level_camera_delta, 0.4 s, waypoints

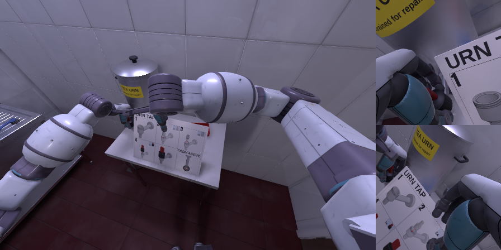R -105 388 372, -3 100 5, -22 -6 97, 41, tips 21 27 153, 33 89 155, 9 88 154. L -349 538 515, -1 100 -1, 1 -1 -100, 36, tips 29 -30 153, 34 -88 154, 7 -85 154. Base. Camera 721, 0 74 68, 100 0 0

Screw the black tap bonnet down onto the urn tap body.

R500500500500500500501t500500500m500500501 L500500500500500500522t494510500i500490500m502488500 B500500500
